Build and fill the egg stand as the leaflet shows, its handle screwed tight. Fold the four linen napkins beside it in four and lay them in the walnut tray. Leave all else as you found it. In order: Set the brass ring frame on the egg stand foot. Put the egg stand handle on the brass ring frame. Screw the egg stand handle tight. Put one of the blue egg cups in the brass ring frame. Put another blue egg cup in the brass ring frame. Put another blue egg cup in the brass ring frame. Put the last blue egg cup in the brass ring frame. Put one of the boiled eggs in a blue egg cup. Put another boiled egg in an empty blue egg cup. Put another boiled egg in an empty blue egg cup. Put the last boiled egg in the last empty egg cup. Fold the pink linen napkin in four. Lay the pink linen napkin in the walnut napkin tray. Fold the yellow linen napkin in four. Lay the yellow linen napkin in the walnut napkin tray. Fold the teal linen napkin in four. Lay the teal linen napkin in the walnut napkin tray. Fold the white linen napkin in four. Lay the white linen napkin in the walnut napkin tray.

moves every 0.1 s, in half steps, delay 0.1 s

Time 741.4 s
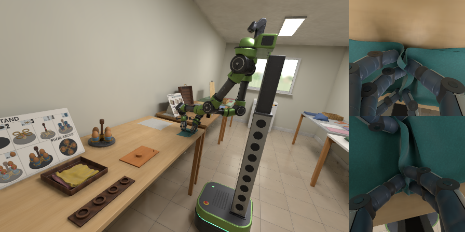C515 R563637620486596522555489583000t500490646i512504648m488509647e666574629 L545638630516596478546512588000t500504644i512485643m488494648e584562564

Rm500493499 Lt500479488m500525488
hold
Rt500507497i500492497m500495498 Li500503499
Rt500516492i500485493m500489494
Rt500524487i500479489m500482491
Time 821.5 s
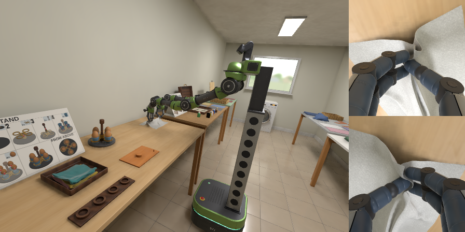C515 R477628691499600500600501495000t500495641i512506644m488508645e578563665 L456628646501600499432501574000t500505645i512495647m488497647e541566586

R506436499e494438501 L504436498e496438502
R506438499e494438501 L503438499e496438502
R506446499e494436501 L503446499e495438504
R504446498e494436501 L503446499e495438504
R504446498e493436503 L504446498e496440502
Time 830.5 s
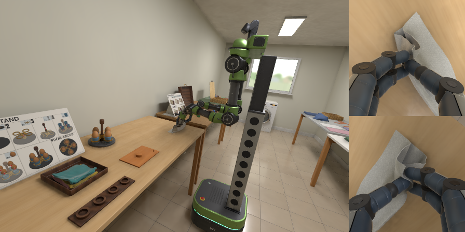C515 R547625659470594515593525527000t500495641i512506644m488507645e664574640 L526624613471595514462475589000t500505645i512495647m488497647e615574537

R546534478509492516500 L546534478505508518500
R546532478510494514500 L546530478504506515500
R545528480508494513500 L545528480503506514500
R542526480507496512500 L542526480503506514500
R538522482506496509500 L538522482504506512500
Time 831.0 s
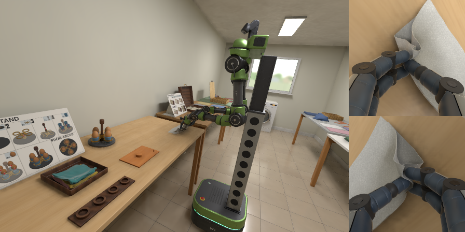C515 R556632654460589520589532533000t500495641i512506644m488507645e677572639 L535631609460590519470468590000t500505645i512495647m488497647e625571527

R534518485506496509500 L534516485503504509500
R528512487506496509500 L529512486502502508500
R524510490 L522510488503502507500
R517506492502498504500 L516506491501502506500
R512504493 L511504495
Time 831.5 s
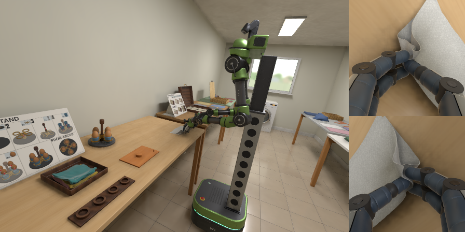C515 R562635651454586522586536537000t500495641i512506644m488507645e685570639 L541634606455587522475464590000t500505645i512495647m488497647e630569521

R507502497502498501500
hold
hold
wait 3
R498500499 L500500500
R497500501
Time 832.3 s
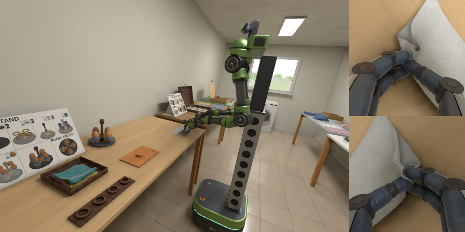C515 R563636651453586522585536538000t500495641i512506644m488507645e687569639 L542635605454586522476464590000t500505645i512495647m488497647e631568520

hold
R499500502 L500500500
hold
hold
hold
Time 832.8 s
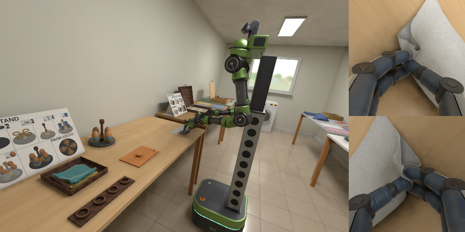C515 R563636651453586522585536538000t500495641i512506644m488507645e686569639 L542635605454586522476464590000t500505645i512495647m488497647e631569520

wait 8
R503498499t500512494i500490496m500488495 L501498498t500480488i500517491m500515491
R506498499t500500499i500500499m500499498 L502498497t500495495i500504496m500502496
R507498500t500487503i500512502m500510501 L504496493t500512500i500489499m500488499
R509498501t500482504i500516502m500515502 L506498492t500516501i500484500m500482500
R509496504t500482504i500515502m500515503 L504498491t500520502i500482500m500482501
R510498507t500490502i500508501m500508502 L502498489t500512501i500489500m500488501
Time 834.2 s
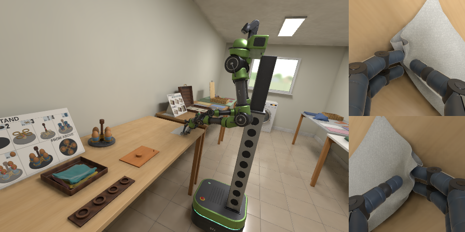C515 R564635651453586522585536538017t500483645i512517646m488517646e687569639 L542634604454586522476464590014t500516645i512485646m488486646e632568520

R509498508t500497500 L499498487t500505500i500496500
R508498513m500501500 L494498484m500499500
R509498518 L492500480t500499500
R510500521 L488500478
R509500523 L488498478
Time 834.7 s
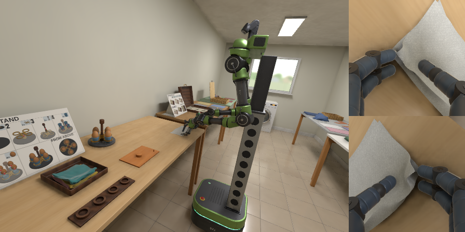C515 R566635654453586522585536538028t500477645i512522646m488522647e688568637 L541634601454586522476464590029t500524645i512478646m488478646e634568520

R507498522 L487496479
R508494520 L489494481
R508490517t500499500 L491492482t500501500m500499500
R507488512 L495490487
R503486507499498497500t500498500i500502500m500502500 L497488493498502499500t500502500i500498500m500498500
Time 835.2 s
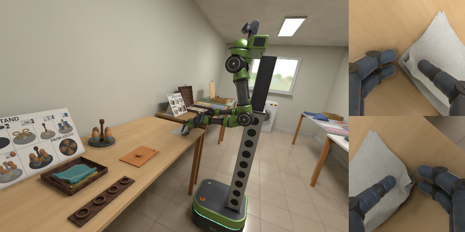C515 R567634658453586522585536538028t500477645i512522646m488522647e689568634 L539633597454586522476464590029t500523645i512478646m488478646e637567522

R497480501499496494500 L499480502496506495500t500502500
R494474498499494490500t500496500i500504500m500504500 L498474506493508493500t500504500i500496500m500496500
R492468497500492486500 L496468509490510491500
R489464495500488483500t500496500i500504500m500504500 L497468512487514487500t500504500i500496500m500496500
R487464491501484481500t500497500i500504500m500504500 L493470517486518486500t500503500i500497500m500497500
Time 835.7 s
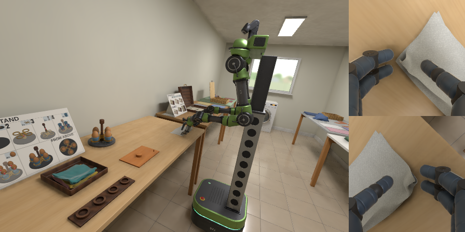C515 R567629658458588520586531541036t500473645i512526647m488526647e688568634 L538629598459589520479469593036t500527645i512474646m488474646e636568524

R484468484501478481500t500496500i500504500m500504500 L493472522484520484500t500504500i500495500m500496500
R480472479502478482500i500504500m500504500 L492478526482520483500
R479478474504478483500t500496500i500504500m500504500 L492478530484522484500t500504500i500496500m500496500
R479480471503480485500 L490482532486520486500
R482486473502482487500i500502500 L492484530487518487500i500498500
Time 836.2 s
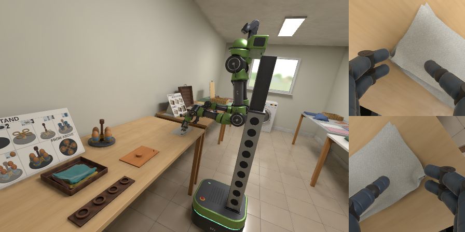C515 R563624654467593516582520554046t500468645i512531647m488531647e681571636 L537624603472595514490482598047t500532645i512469647m488469646e628571529

R486490478501488491500 L494488523491512489500
R491494484501492496500t500499500i500501500 L497490515493508493500m500499500
L502496508
R501496496
hold
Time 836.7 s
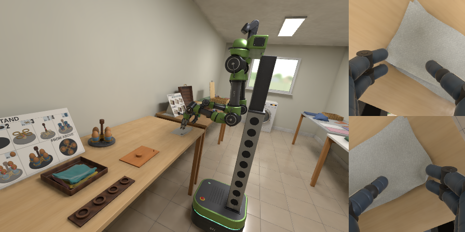C515 R560622651471594515579515560049t500466645i512533647m488532647e676572638 L536622607478597510497489599049t500534645i512467647m488467646e619573534

hold
hold
hold
R499500497500498500500 L496498502499502497500
R499500494501496498500 L494498506498504496500
R496500488502492497500 L486498514497506493500
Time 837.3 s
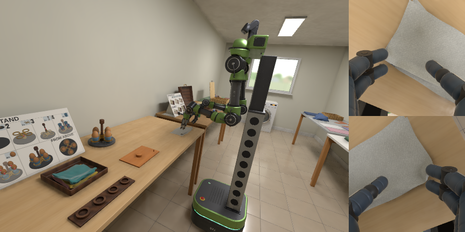C515 R560622651471594514578515560049t500466645i512533647m488532647e675572638 L536622607479597510497489599049t500534645i512467647m488467646e619573534

R493500481502488497500 L479498524495510489500
R489502473503484495500 L472500534493514486500
R488504468503480492500 L468500541491516482500
R486506464503478492500 L469500546487518479500
R485508461503476492500 L470500548487520477500
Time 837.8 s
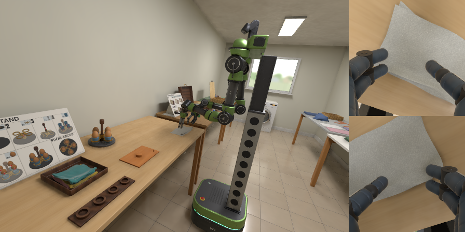C515 R558623646473595513572511569049t500466645i512533647m488532647e672573639 L531622613489599507505494600049t500534645i512467647m488467646e609574542

R485508461504476493500 L478500550485522476500
R485508461506478492500 L485502550486522474500
R485510461506482492500 L497504551488522478500
R485512461504484493500 L506508552492522480500
R486514459504486493500 L513512552494520484500
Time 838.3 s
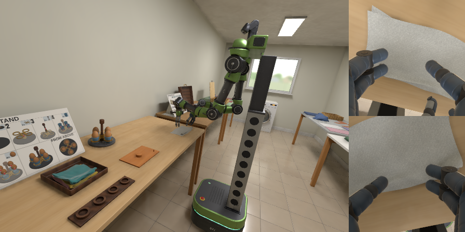C515 R554625638476596513561504579049t500466645i512533647m488532647e665574641 L527623624506600497520502598049t500534645i512467647m488467646e590571555

R487516462504486493500 L514514551495518487500
R489520463506486494500 L515518549495516487500
R488524468506486494500 L515522546495516487500
R492528476506486494500 L514528543495518487500
R496532485503490495500 L511532537495518487500
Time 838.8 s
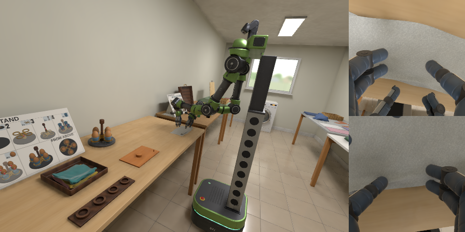C515 R551629630479597515552498585049t500466645i512533647m488532647e659574642 L531627635516598490533504594049t500534645i512467647m488467646e581567565

R500530493502494497500 L509536523497514491500
R501526498 L505536511
R501518498 L503530502
R501512498 L501520498
R501510498 L501514498
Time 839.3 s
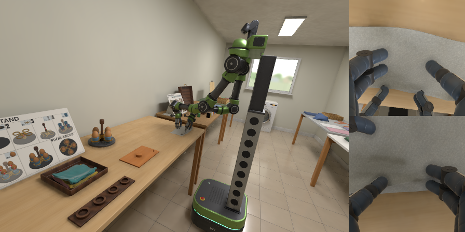C515 R551635629481597515549496587049t500466645i512533647m488532647e656574641 L532635639521597487541504591049t500534645i512467647m488467646e576563572

R503512499 L501512498500500500500
R503512499 L501512498
R503510499 L501510498
R501508498 L501508498
R501508498 L503506499
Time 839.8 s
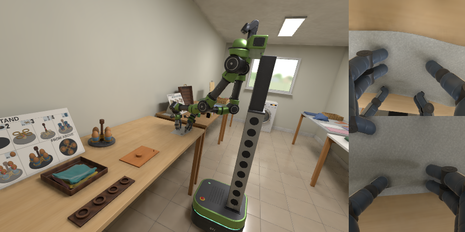C515 R551637629481597515549496587049t500466645i512533647m488532647e656574641 L532637638521597487541504591049t500534645i512467647m488467646e575563573

L503504499
R503506499
L501506498
hold
Lt500501500
Li500500501
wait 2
Rt500505500i500495500m500495500 Lt500496500i500504500m500505500
Li500505500
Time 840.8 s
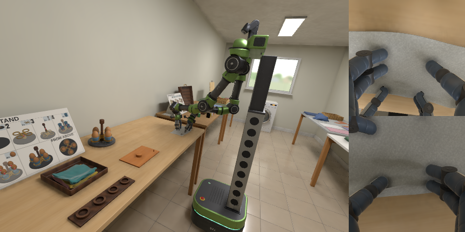C515 R551638629481597516549496587049t500466645i512533647m488533647e656574641 L532638638520597487541504591049t500534645i512467646m488467646e575562573

Ri500495500
R503506499501500498500t500505500i500495500m500495500 Lt500496500m500505500
Ri500495500 Lt500496500i500504500m500505500
Rt500505500i500495500m500495500 Lt500495500
R502506501501500498500i500495500m500495500 L503506499497500501500i500504500m500505500
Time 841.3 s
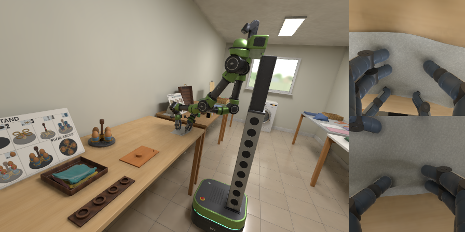C515 R551638629481597516549495587040t500471645i512526647m488530647e655574641 L532638638520597487541504591041t500530645i512469646m488474646e575562573

Rt500505500i500495500m500495500 Lt500496500m500505500
R503506502503500499500t500505500i500495500m500495500 Lt500496500i500504500
Ri500495500m500495500 L502506497497502501500t500496500i500504500m500505500
R503506499504502498500t500504500i500495500m500495500 Lt500496500m500505500
Rt500504500i500495500m500495500 Lt500496500i500504500
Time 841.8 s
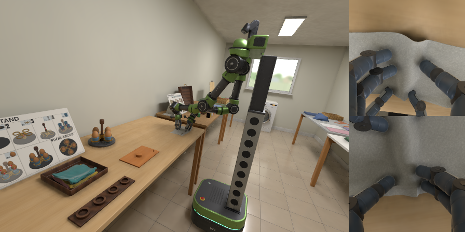C515 R551638629481597517549494587029t500476645i512519647m488525646e655574641 L532638639520597486541505591032t500525645i512473646m488480646e575562573

R503506499505502496500t500504500i500495500m500495500 L502506497496500502500t500496500m500505500
Rt500504500i500495500m500495500 Lt500496500i500504500m500505500
R504506501505500496500t500504500i500495500m500495500 L504506498493502503500t500496500m500505500
R504506501505500496500t500504500i500495500m500495500 Li500504501m500505500
Rt500504500i500495500m500495500 L502506497492502502500t500496501i500504501m500505500
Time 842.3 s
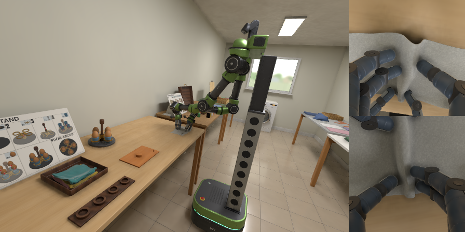C515 R551638629483597519550492586019t500479645i512512647m488519646e655574641 L532638639519597484541507591022t500521645i512477646m488487647e575562574

R503506502504500498500t500504500i500495500m500495500 L502506497492502502500i500504500m500505500
Rt500504500i500495500m500495500 Lt500496501i500505500m500505500
Rt500504501i500494500m500495500 L503506495493502503500t500495500i500505500m500505500
Rt500504501i500494500m500495500 Lt500495500i500505500m500505500
Rt500504500m500495500 L502506494496500502500t500495500i500505500m500506500
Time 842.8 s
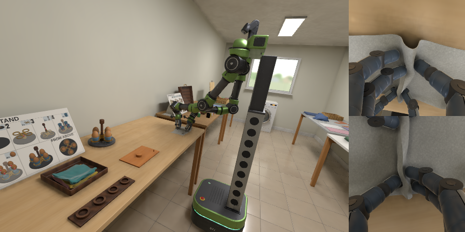C515 R551638629484596521550490586007t500484645i512505647m488513647e654574641 L532637639518596480543511590011t500517646i512483647m488494647e574561576

R503506499t500505500m500495500 Lt500496500i500505500
Rt500505500m500495500 Lt500496500i500505500
Rt500505500i500498499m500495500 L502506497t500495500i500505500
Rt500506500m500495500 Li500505500
Rt500507499m500494500 Lt500495500i500506500
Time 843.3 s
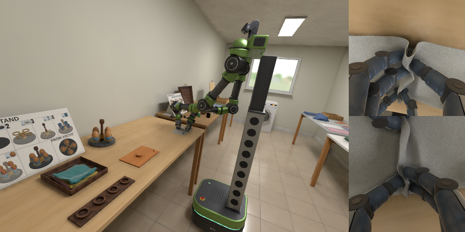C515 R551637629484596521550490586000t500488646i512503648m488508647e654574641 L532638639517596479542512590002t500511646i512488647m488497648e574561576

Rt500502499 Lt500499499i500501499
Rt500507497i500493497m500495498 Lt500490496i500508497m500511495
Rt500516492i500486493m500488494 Lt500481490i500515493m500517491
Rt500525486i500480489m500481490 Lt500475486i500520491m500522487
Rt500526485i500478488m500480490
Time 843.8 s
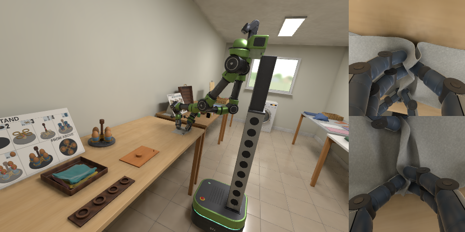C515 R551638629484596521550489586000t500491646i512504648m488506647e654574641 L532638639517596479542513590000t500509645i512492646m488497648e574561576

Li500517492m500522488
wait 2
R504504498 L501502498
R504500498 L501498498503500499500
R506492499497500501500 L501492498504498498500
R506484499493498503500 L501482498507498497500
R506470499492498504500 L501470498508498496500t500477487
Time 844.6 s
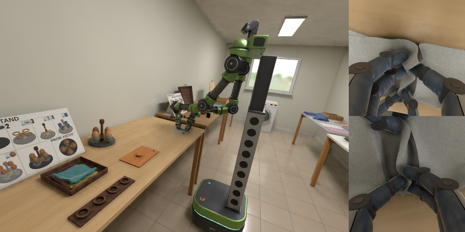C515 R551637629484596521550490586000t500492645i512503648m488505646e654574641 L532637638517596479542512590000t500508645i512494645m488497648e575562575

R504460498489498505500 L501458498509498497500
R503450499489496505500 L501448498512496496500
R503444499488496507500 L501442498513496495500
R504440501489496505500 L500438500512496496500
R504438501 L500436500
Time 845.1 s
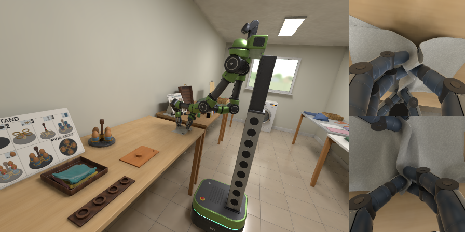C515 R551629629480597513548498587000t500492645i512503648m488505646e657574641 L532629638521597487541504591000t500508645i512495645m488497648e576564571

R504438501 L501436503
R505438503 L502436504
R507438504 L504436508
R507438507 L506436509
R509438508 L507436512
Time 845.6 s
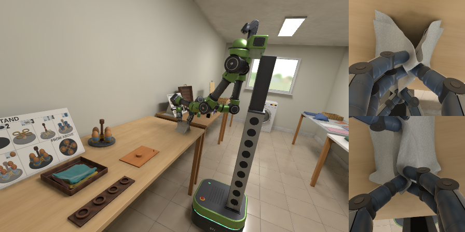C515 R551616630478597510548501588000t500492645i512503648m488505646e657574641 L532616639522597490540501592000t500508645i512495645m488497648e577564570

R509438511 L507436514
R513442516 L511440519
R517446521 L517444526500500500500
R521452529 L521450533
R527458535 L526456540
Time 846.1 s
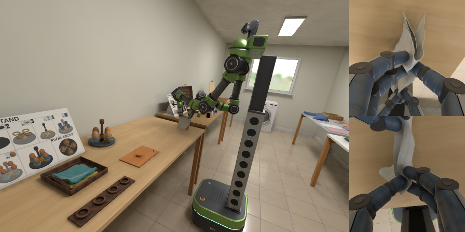C515 R553604633478597510548501588000t500492645i512503648m488505646e657574641 L534604642522597490540501592000t500508645i512495645m488497648e577563572

R530464542 L528462545
R531468543500502500500 L531466547
R532474546 L530472549
R534480547 L531478550
R535486548 L532484553
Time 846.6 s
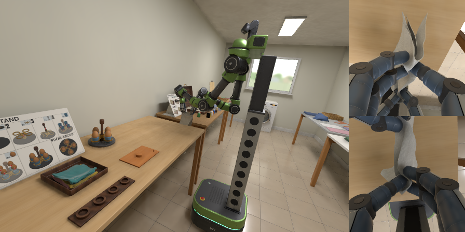C515 R559596642478597510548502588000t500492645i512503648m488505646e659574641 L540597651522597489540501592000t500508645i512495645m488497648e577561577

R536490551 L534488554
R536492551 L535492552502502501500
R536494551 L532492553
R535496548 L532492553
R535496548501502498500 L532494553
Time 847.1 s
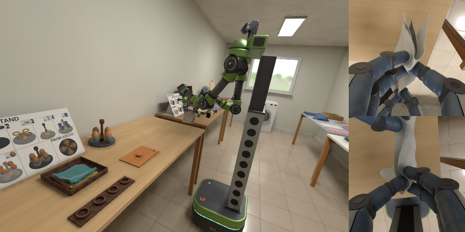C515 R566594652478597510548502588000t500492645i512503648m488505646e663574639 L547594662522597489541501591000t500508645i512495645m488497648e578559584

R534496547 L533494551
R533498544 L531496547500500500500
R528500538 L526496540
R523500530 L519496532
R517498521 L515498524502500501500
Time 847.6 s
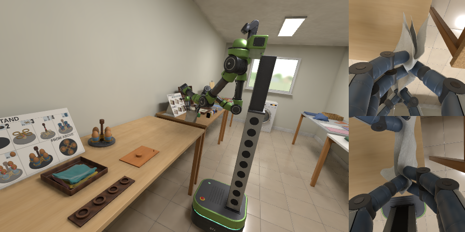C515 R572594662478597510549502587000t500492645i512503648m488505646e665574637 L554594672522597488542501591000t500508645i512495645m488497648e579556590

R513498513 L509498516
L506498509
hold
hold
hold
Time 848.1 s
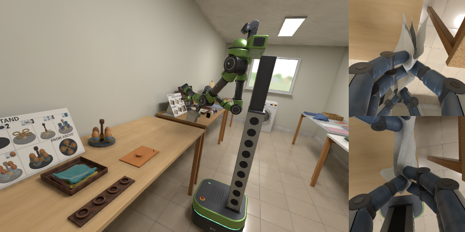C515 R574594666479597511549501587000t500492645i512503648m488505646e665574637 L556594675522597489542501591000t500508645i512495645m488497648e579554592

hold
hold
hold
hold
hold
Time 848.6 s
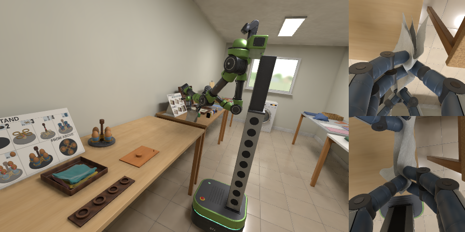C515 R574594666479597511549501587000t500492645i512503648m488505646e665574637 L556594675522597489542501591000t500508645i512495645m488497648e579554592

hold
hold
B500501500
B501505500
B502510500
L498496496 B503515500
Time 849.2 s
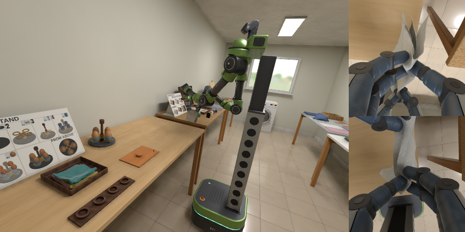C515 R574594666479597511549501587000t500492645i512503648m488505646e664574636 L556594675522597489542501591000t500508645i512495645m488497648e579554591

B504520500
B505525500
B505529501
R502500497 B506534501
B507539501
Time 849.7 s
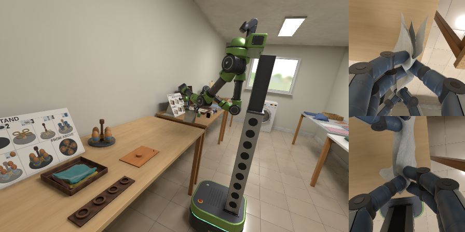C515 R567594657479597511549501587000t500492645i512503648m488505646e658574628 L549594666522597489542501591000t500508645i512495645m488497648e572555582

B509543500
B509547500
B510551500
R501498496 B510555501
B511558501
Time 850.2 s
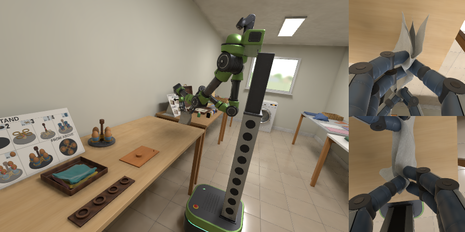C515 R554594638479597511549501587000t500492645i512503648m488505646e644574609 L535594647522597489542501591000t500508645i512495645m488497648e558555564

B512561501
B513564501
B513567501
B513570501
B513572501
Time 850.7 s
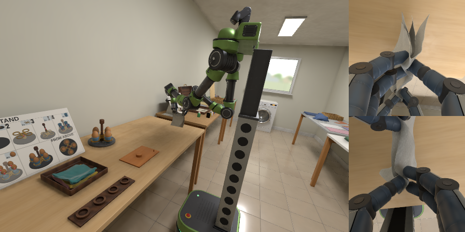C515 R534594612479597511549501587000t500492645i512503648m488505646e624574583 L515594621522597489541501591000t500508645i512495645m488497648e539555537

B514573501
B514575500
B515576500
R501500498500502500500 B515577501
B515577501
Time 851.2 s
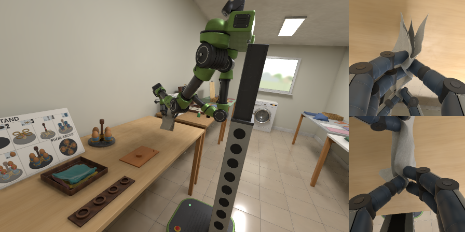C515 R511594580479597511549501587000t500492645i512503648m488505646e601574552 L492594589522597489541501591000t500508645i512495645m488497648e516555506

B514578501
B514578501
B515577501
B515576501
B514575501
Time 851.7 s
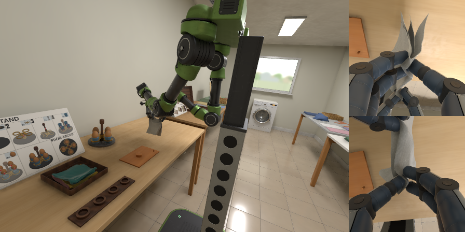C515 R486594547479597511549501587000t500492645i512503648m488505646e577574519 L467594556522597489541501591000t500508645i512495645m488497648e492555473

B514574501
B514572501
B514570501
B513568501
B512565501
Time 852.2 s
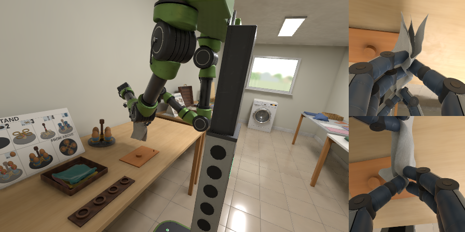C515 R463594515479597511549501587000t500492645i512503648m488505646e554574488 L444594524522597489540501591000t500508645i512495645m488497648e469555441

B511562501
B511559500
B511556500
B510552500
B509548501
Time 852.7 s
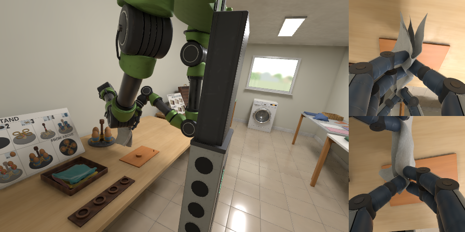C515 R444594489479597511549501587000t500492645i512503648m488505646e535574461 L425594498522597489540501592000t500508645i512495645m488497648e450555415

B508544501
B508539501
B507535500
B506530500
B505526500
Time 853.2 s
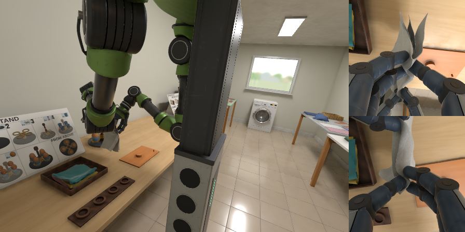C515 R431594471479597511548501588000t500492645i512503648m488505646e522574443 L412594479522597489540501592000t500508645i512495645m488497648e437555397

B504521501
B503516500
B502511500
B501506500
hold
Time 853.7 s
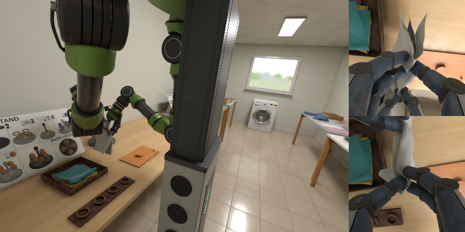C515 R424594462479597511548501588000t500492645i512503648m488505646e516574435 L405594471522597489540501592000t500508645i512495645m488497648e431555388

hold
L503498499500500500500
L501498498
hold
hold
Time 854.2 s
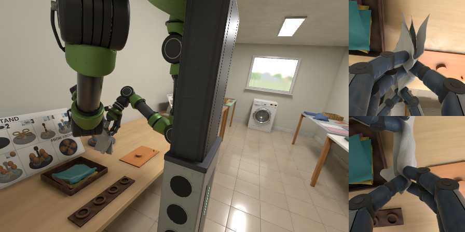C515 R425594462478597510548501588000t500492645i512503648m488505646e515574434 L406594471522597489540501592000t500508645i512495645m488497648e431555388

hold
hold
hold
R503500499 L502500501
R502502501 L501502503
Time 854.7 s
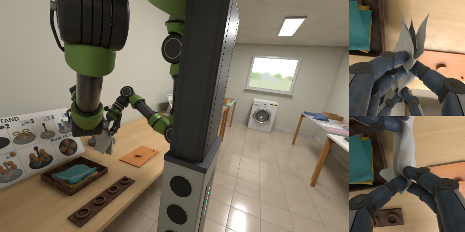C515 R424594462479597510548501588000t500492645i512503648m488505646e515574434 L406594471522597489540501592000t500508645i512495645m488497648e430555388

R504508505 L503508507
R506514509500498500500 L503512509
R508520513 L505520513502498501500
R508528513500496500500 L505526513502496501500
R508534510 L504534508
